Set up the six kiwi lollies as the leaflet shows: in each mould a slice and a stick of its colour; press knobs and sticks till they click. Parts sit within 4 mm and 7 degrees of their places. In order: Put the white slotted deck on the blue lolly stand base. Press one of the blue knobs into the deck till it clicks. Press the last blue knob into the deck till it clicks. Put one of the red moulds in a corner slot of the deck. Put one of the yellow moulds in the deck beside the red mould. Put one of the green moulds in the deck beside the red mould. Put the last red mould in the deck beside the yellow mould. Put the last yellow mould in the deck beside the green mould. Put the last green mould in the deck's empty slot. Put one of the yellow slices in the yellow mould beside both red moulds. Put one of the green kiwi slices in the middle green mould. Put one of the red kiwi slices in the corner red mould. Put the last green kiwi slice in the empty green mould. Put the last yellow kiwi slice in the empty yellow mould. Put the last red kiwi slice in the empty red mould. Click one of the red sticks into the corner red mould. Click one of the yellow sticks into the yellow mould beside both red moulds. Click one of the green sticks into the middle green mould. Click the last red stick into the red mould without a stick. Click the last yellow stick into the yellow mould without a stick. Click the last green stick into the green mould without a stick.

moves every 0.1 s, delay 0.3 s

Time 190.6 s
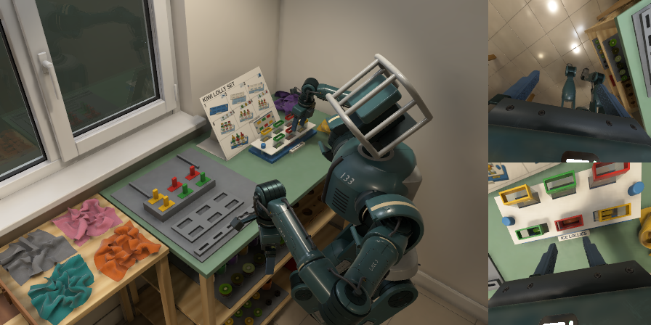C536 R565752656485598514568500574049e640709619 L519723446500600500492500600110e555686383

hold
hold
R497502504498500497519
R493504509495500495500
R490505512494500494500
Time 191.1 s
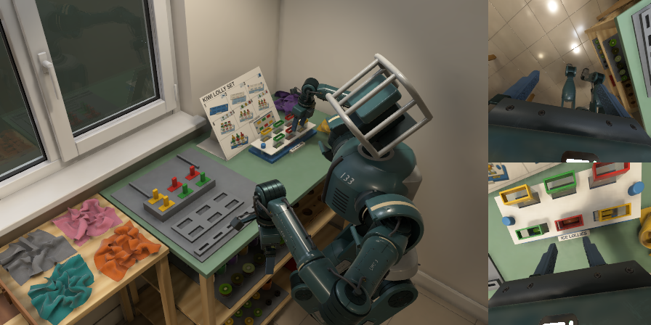C536 R565753656485598513568500574049e640709619 L519723446500600500492500600110e555686383

R489505512494500493500
R491505511494500493500
R492507510494500494500
R495512507497500496500
R497518504
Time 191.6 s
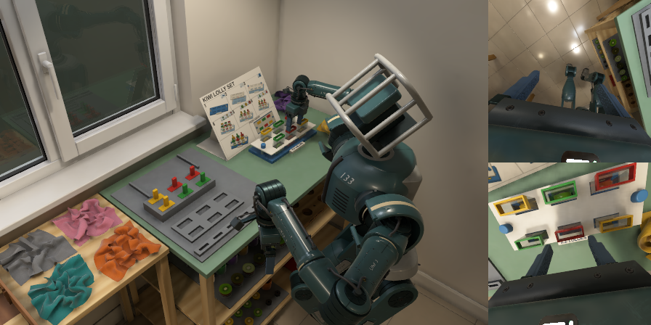C536 R560755661495600504567500574068e632706626 L519723446500600500492500600110e555686383

R499518502500500500500e499505500
R500514500
R500508500
hold
hold
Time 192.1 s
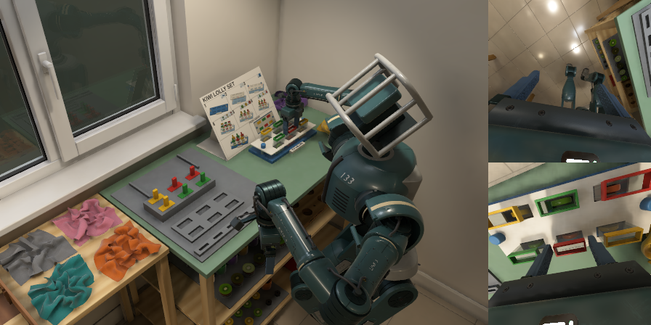C536 R558762663500600500567500574068e625705630 L519723446500600500492500600110e555686383

R500500500500500500480
hold
hold
hold
hold
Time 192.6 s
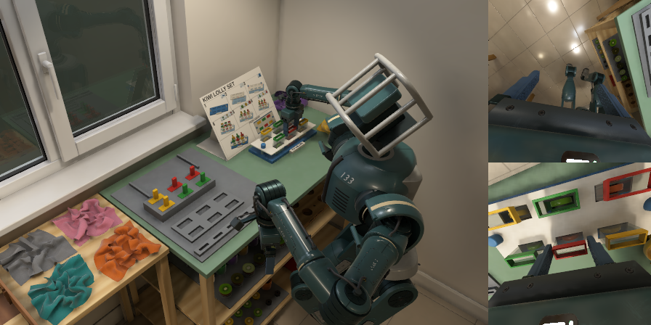C536 R558764663500600500567500574060e625706630 L519723446500600500492500600110e555686383

hold
R500489500500500500490
R500478500
R500472500
R500473499e498499501
R499478499
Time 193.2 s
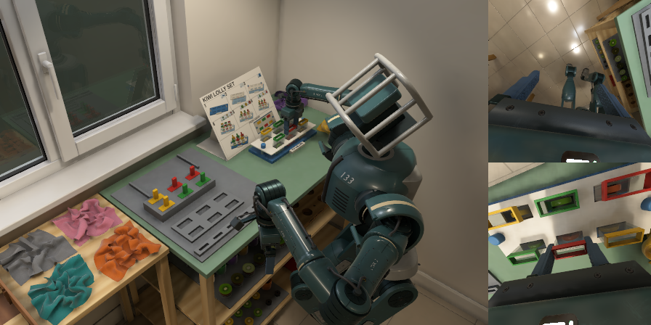C536 R558760664500600500567500574055e625706630 L519723446500600500492500600110e555686383

R500484500500500501500
R503492501500500508500
R506497501499500515500
R508500501499500519500
R507501500499500520500e526523479
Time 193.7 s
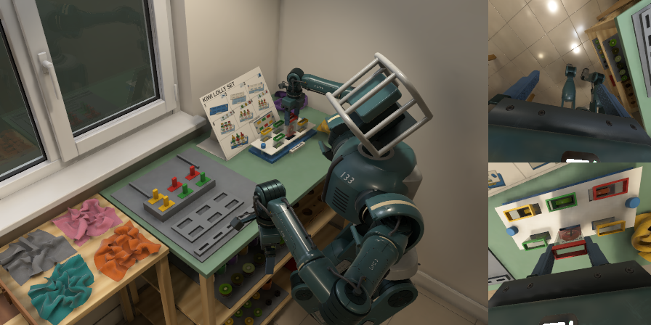C536 R558749663498600500567501574055e625704630 L519723446500600500492500600110e555686383

R507502500499500519500e521528479
R506502501499500516500e517523481
R501500500500500504500e504503496
R496499500501500489500e490485512
R492498499501500481500e478477522
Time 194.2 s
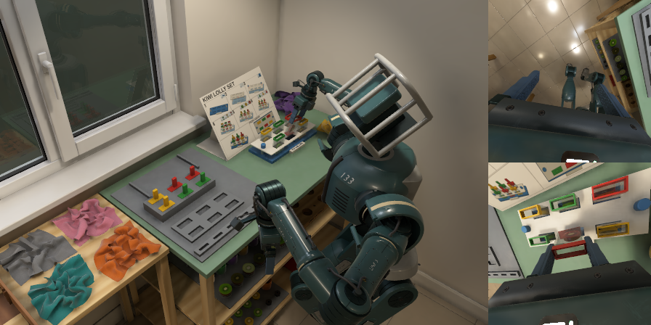C536 R562749664465594498563525573055e637714620 L519723446500600500492500600110e555686383

R492499499501500480500
R493499500501500481500
R494499500501500482500
R496499499501500489500
R498501499500500496500
